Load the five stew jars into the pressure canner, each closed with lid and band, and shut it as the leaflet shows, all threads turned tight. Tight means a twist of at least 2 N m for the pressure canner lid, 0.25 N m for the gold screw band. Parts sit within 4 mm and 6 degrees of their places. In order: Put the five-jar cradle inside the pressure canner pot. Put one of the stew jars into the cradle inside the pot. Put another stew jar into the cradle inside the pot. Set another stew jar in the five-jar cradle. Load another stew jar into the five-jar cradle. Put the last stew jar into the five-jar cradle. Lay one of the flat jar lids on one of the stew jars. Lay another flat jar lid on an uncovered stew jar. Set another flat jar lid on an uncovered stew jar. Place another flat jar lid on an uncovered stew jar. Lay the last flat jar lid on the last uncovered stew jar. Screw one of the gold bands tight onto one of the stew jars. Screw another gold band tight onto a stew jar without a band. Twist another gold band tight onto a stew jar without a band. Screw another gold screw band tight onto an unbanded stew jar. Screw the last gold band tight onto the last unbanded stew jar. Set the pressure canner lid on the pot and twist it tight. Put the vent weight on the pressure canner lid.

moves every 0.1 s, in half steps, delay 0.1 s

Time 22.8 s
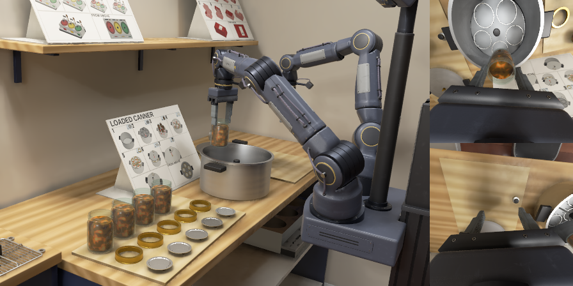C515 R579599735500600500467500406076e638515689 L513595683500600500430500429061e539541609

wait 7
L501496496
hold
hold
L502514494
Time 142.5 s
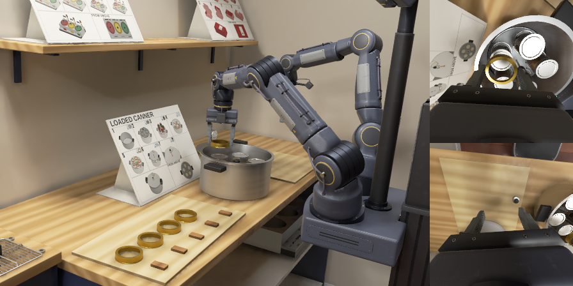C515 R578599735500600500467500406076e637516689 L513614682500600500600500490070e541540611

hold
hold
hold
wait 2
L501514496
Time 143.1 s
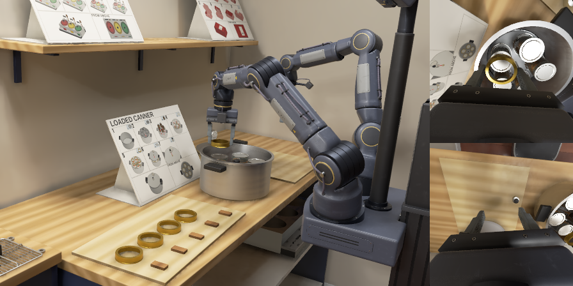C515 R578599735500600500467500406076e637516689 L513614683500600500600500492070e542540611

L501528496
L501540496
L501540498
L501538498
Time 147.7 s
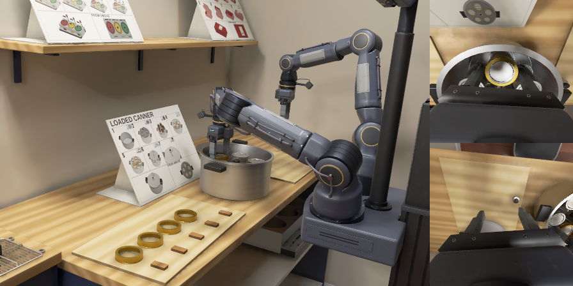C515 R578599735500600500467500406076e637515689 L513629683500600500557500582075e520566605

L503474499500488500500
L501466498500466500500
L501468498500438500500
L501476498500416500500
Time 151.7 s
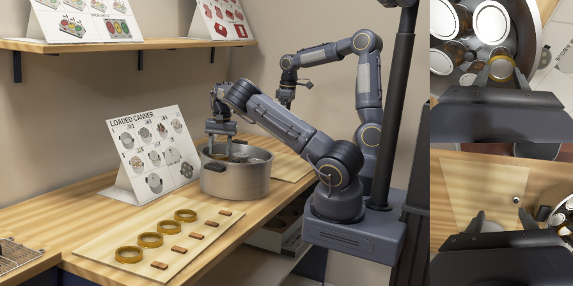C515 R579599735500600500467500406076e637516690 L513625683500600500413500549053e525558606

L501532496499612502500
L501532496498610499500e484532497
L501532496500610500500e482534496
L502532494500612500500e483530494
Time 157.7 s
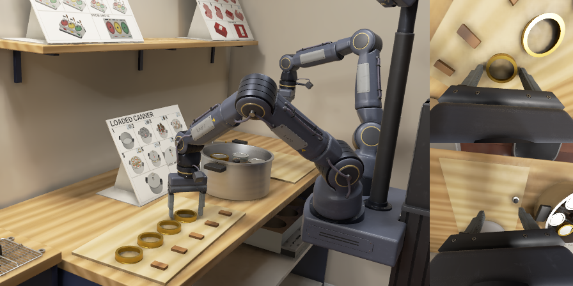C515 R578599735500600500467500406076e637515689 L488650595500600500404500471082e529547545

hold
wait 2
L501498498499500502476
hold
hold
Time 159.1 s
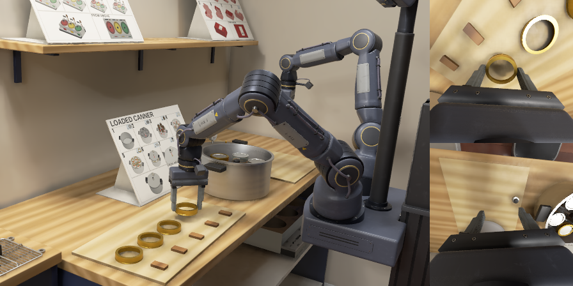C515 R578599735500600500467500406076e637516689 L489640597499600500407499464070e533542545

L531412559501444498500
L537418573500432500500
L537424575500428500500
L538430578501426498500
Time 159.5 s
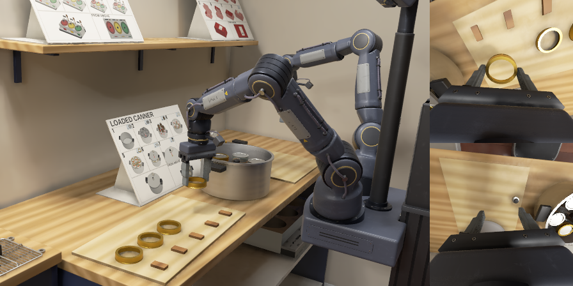C515 R578599735500600500467500406076e637516689 L496623611500600500432500427070e539533553

L542434583501424498500e508482547
L546448591500422500500e500488551
L549462596500420500500
L549480600500420500500
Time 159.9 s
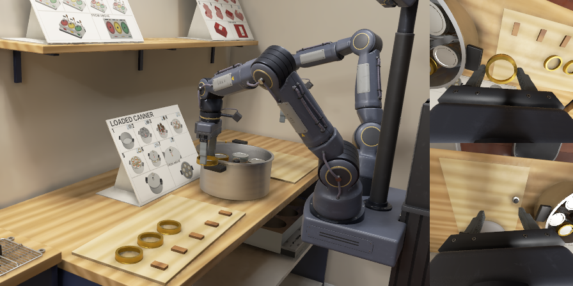C515 R578599735500600500467500406076e637515689 L506612632500600499489499401070e540529564

L549494600500424500500
L549500602502426501500
L551504603502426501500
L552506599502428501500e501512582
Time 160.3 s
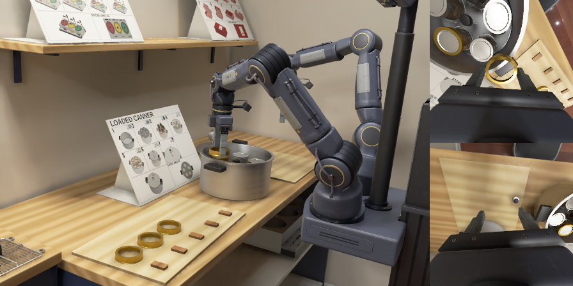C515 R578599735500600500467500406076e637515689 L516612654500600499541499409070e539530581

L550506598500428500500e504516583
L549504600502428501500e511518588
L551504603502426501500
L548504593502432501500
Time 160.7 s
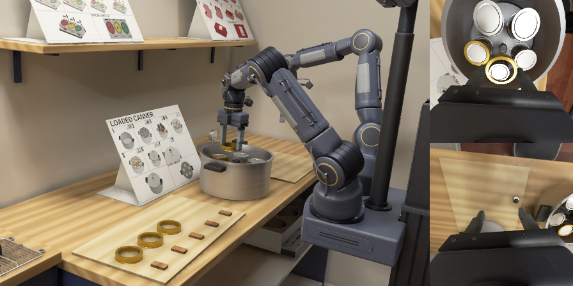C515 R578599735500600500467500406076e637516689 L525613673500600499578499437070e542533599

L544504586502438501500
L537504569500448500500
L526502548500462500500
L515500530502476501500
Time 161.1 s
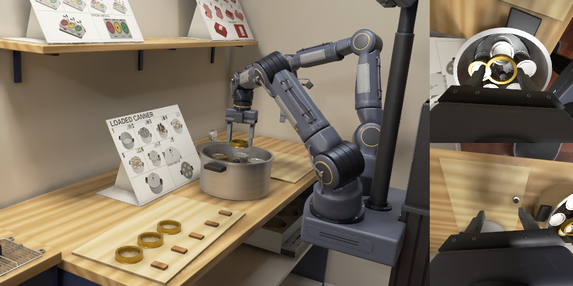C515 R579599735500600500467500406076e637516689 L532614688500600499595499470070e547537613

L509500518502484501500
L507500511502492501500
hold
hold
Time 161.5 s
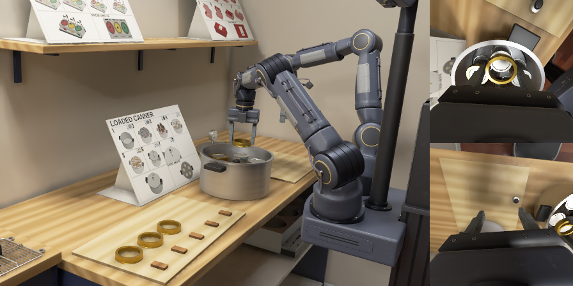C515 R578599735500600500467500406076e637516689 L534614691500600500597500477070e548538616

L499498496500500500500
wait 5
L500498494
hold
hold
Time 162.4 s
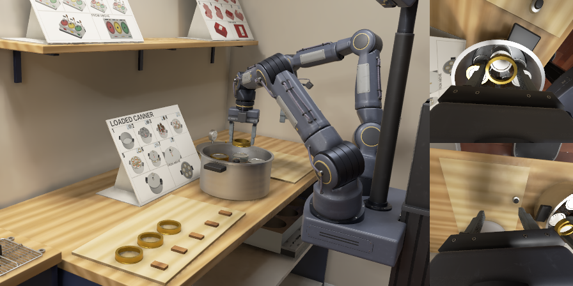C515 R578599735500600500467500406076e637516689 L533614691500600500597500477070e548538615

hold
L501514498
L501528498
L499540497
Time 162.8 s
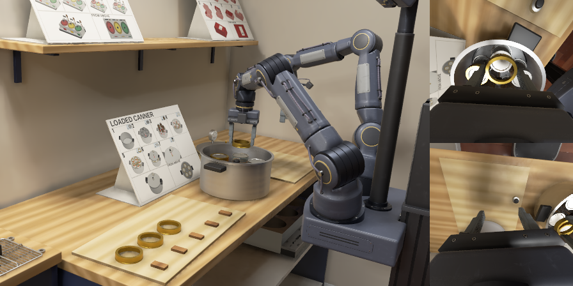C515 R578599735500600500467500406076e637516689 L534617691500600500597500477070e548539616

L499542496e485516506
L501538496
L501528498
L501518498
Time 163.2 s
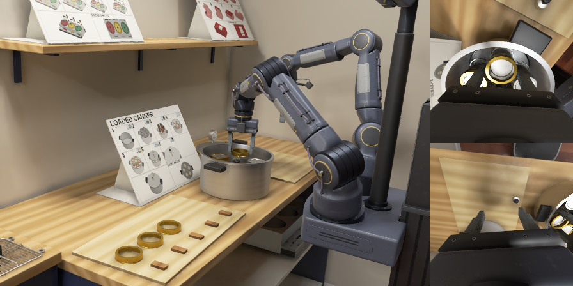C515 R578599735500600500467500406076e637516689 L533625691500600500597500477070e546541617

L501514496500504500500
L501508496500530500500
L501510496500560500500
L501510496500584500500
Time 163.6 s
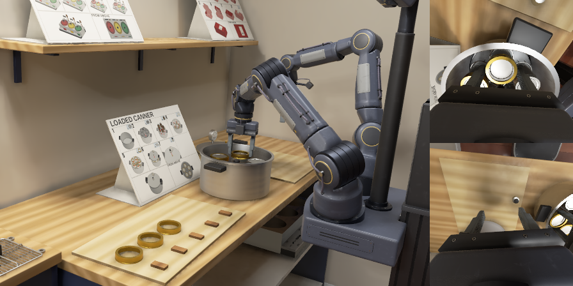C515 R579599735500600500467500406076e637515689 L533626691500600500591500458070e545542617

L501510496500602500500
L499510497500608500500e472524495
L499510497500610500500e470526495
L499510497502610501500e475522494
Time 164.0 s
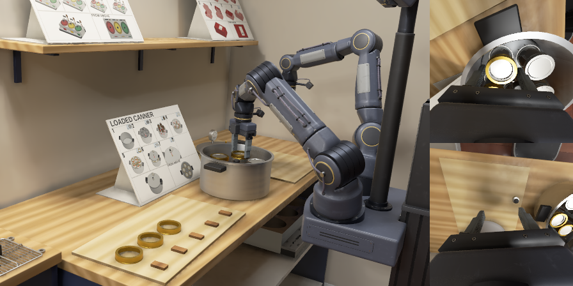C515 R579599735500600500467500406076e637515689 L533626691501600500539499408070e540546616

L501510498502612501500e478522495
L501510498500608500500e478522495
L501510498500610500500e478524497
L501510498502610501500e478522495
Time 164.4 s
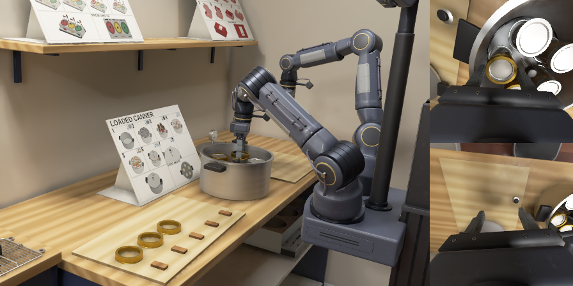C515 R578599735500600500467500406076e637515690 L533626691500600500461500408070e536549615

L501510498502608501500e480524496
L501510498500608500500e480526498
L501510498500608500500
L501510496500610500500
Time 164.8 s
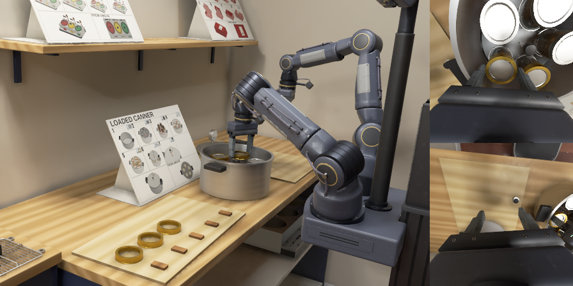C515 R578599735500600500467500406076e637516689 L533627691500600500404500471070e532553614

L503510497500610500500
L503510497500608500500
L503510497500608500500e482528498
L503510497498610499500e483530501
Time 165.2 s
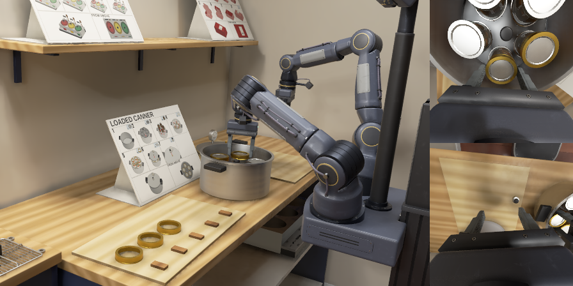C515 R578599735500600500467500406076e637515689 L533627691500600500412500547070e530557613

L501510496500608500500e485526499
L501510496500608500500e487524500
L501510496500608500500e487524500
L501510496500608500500e487524500
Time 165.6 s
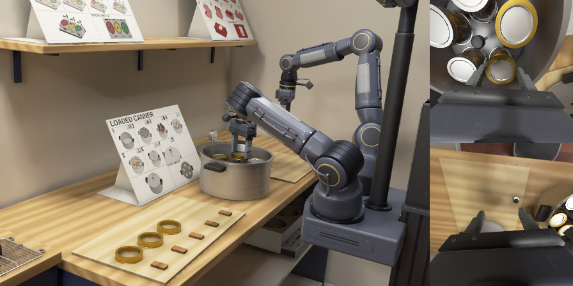C515 R578599735500600500467500406076e637516689 L533627691500600500471500596070e527561613

L501510496499608502500e489522501
L501510496499608502500e490522499
L502510494500606500500e490522499
L502510494500594500500e492520499
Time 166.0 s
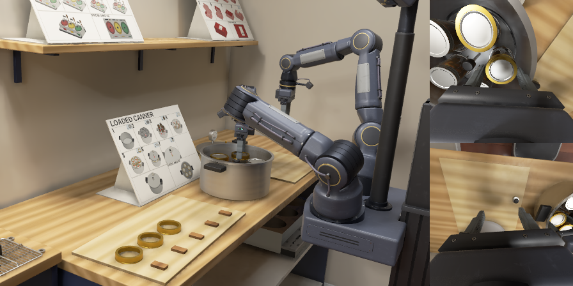C515 R579599735500600500467500406076e637515690 L533627691500600500536500593070e525565613

L501510496500580500500e493518502
L499510496500550500500
hold
hold
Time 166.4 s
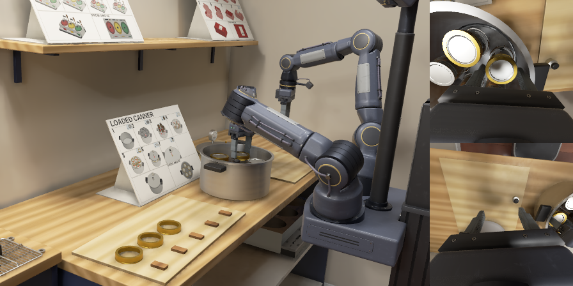C515 R579599735500600500467500406076e637515689 L534627691500600501568500573070e525566613

hold
L501510496498502499510
L501510496498502499505
hold
hold
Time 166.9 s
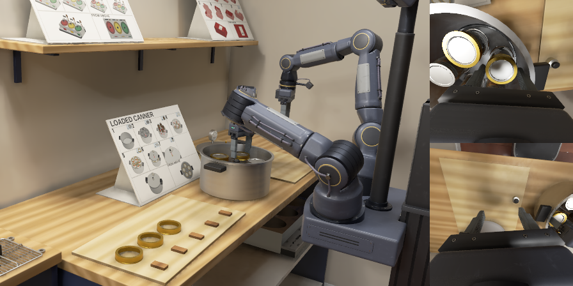C515 R578599735500600500467500406076e637516689 L533628690500600499568501573078e524567613

L504492501500494500500
L503474499500486500500
L501464498502466501500
L501466498500440500500
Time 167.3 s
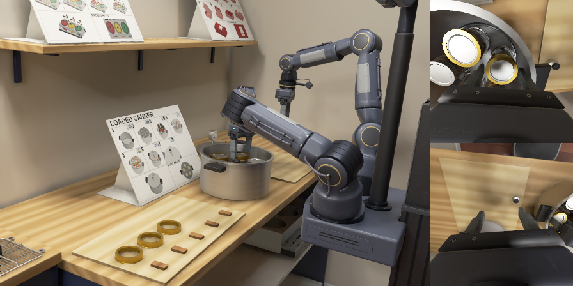C515 R578599735500600500467500406076e637515689 L533626691500600500563500578075e525564612

L501478498500416500500e508482501
L501490498500402500500e506486500
L501498498500418500500e506490502
L501498498500458500500
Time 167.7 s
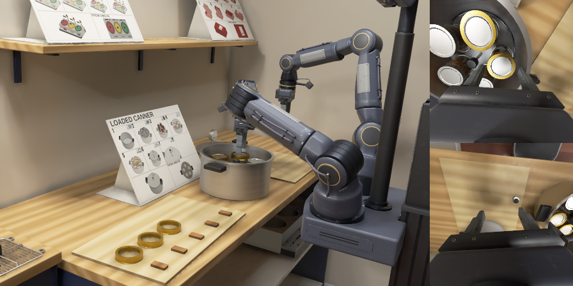C515 R578599735500600500467500406076e637515689 L533622691500600500507500600075e527561613

hold
hold
hold
L501498496500470500478
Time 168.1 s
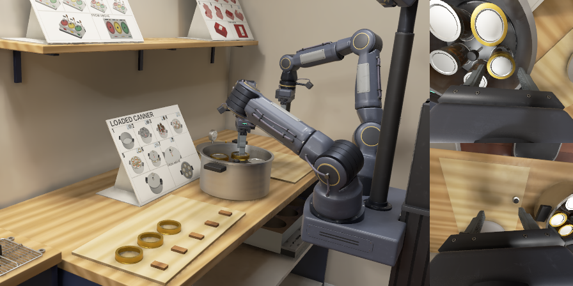C515 R578599735500600500467500406076e637515689 L533622691500600500496500600075e527560613

L501498498500436500500
L501498498500412500500
L501500498500400500500e506490500
L501500496500392500500
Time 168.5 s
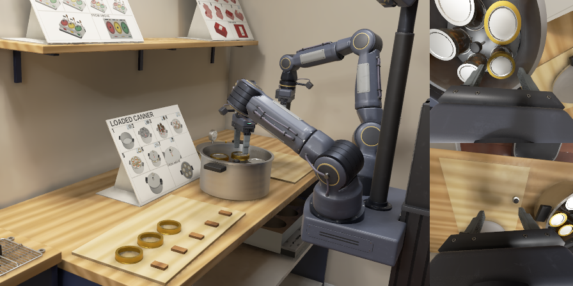C515 R578599735500600500467500406076e637515689 L533622691500600500451500587063e529557613

L501498496500390500500
L501498498500390500500
L501498498500390500500e511488504
L501498498500394500500
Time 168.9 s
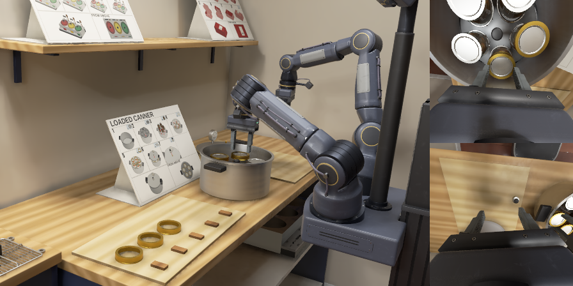C515 R578599735500600500467500406076e637515689 L533622691500600500403500525053e532554613

L501498496500392500500
L501498496500394500500
L501498498500394500500e511488504
L501500498500404500500
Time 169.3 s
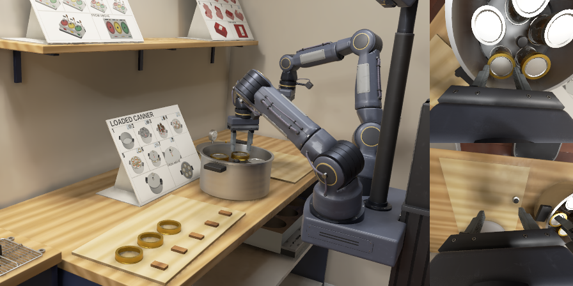C515 R578599735500600500467500406076e637516689 L533622691500600500414500450053e535550613

L501502498500422500500
L501510496500454500500
L501518496
L501522496
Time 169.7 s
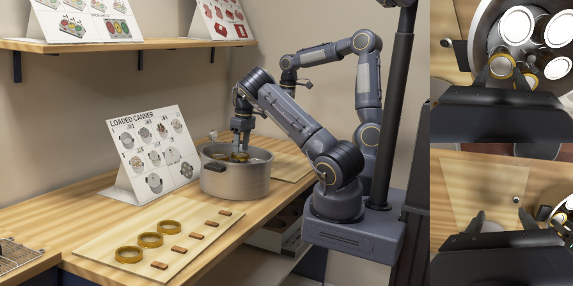C515 R579599735500600500467500406076e637516689 L533624691500600499445499416053e536549614

L499522497502500501500
L499524496
L499530496500506500500
L499532496498532499500
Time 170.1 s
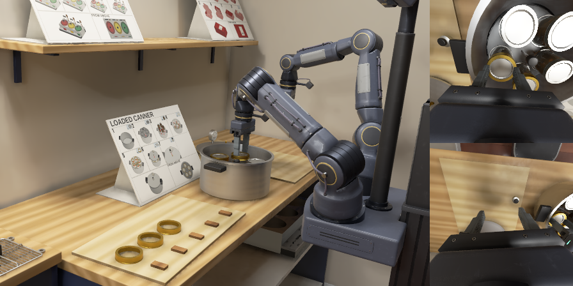C515 R579599735500600500467500406076e637515690 L533625691499600501445500417053e536549614

L497532495498560499500
L497532495498586499500e475532498
L499532496498602499500e473536498
L497532495498610499500e477534499
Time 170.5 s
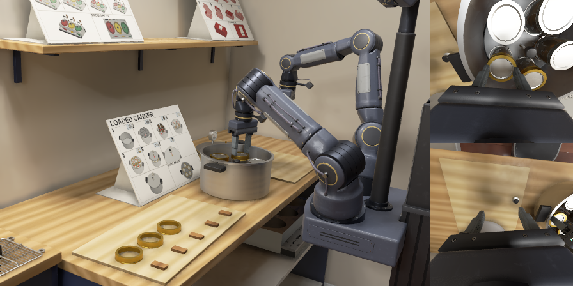C515 R579599735500600500467500406076e637515690 L533625691500600500414500449053e533552614

L499532496500612500500e479532500
L499532496500610500500e479532500
L499532496498610499500e481532500
L499532496497612501500e483532501
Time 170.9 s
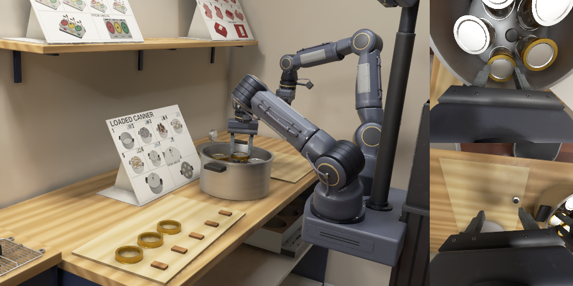C515 R579599735500600500467500406076e637515690 L533625691500600501403500525053e530556613

L499532496499614502500e483532501
L497532495500614500500e483532501
L499532496500610500500e484530499
L499532496499610502500e485530501
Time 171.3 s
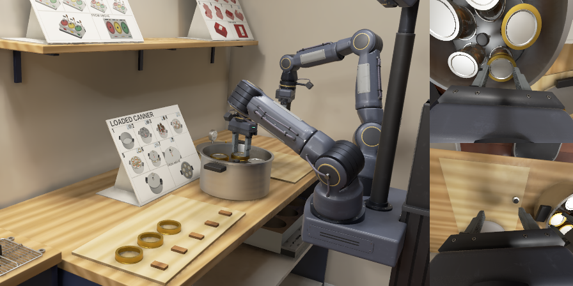C515 R579599735500600500467500406076e637516690 L533625691501600501451500587053e527560613

L499532496499610502500e485530499
L499532496500614500500e485532499
L499532496500610500500e485532499
L499532496500598500500e487528500
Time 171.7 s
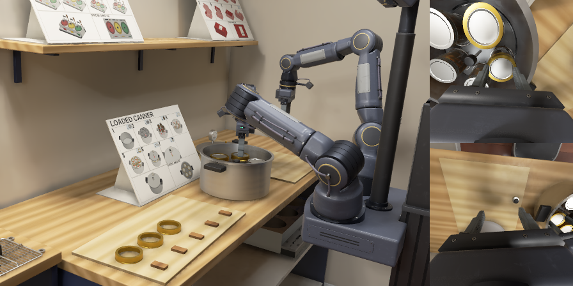C515 R579599735500600500467500406076e637516690 L533626691500600500527500596053e526564613

L499532496500580500500e488526498
L499532496500550500500
hold
hold
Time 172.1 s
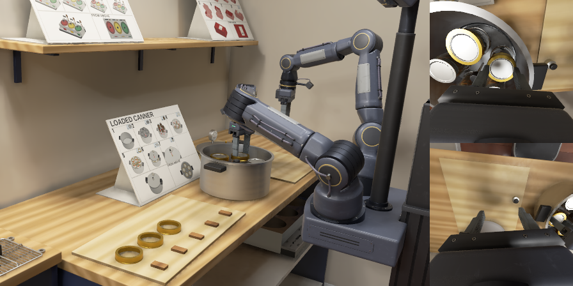C515 R579599735500600500467500406076e637516690 L533626691500600500567500574053e525565613

hold
hold
L499514496499502497529
L499494496
L497456491500496500500
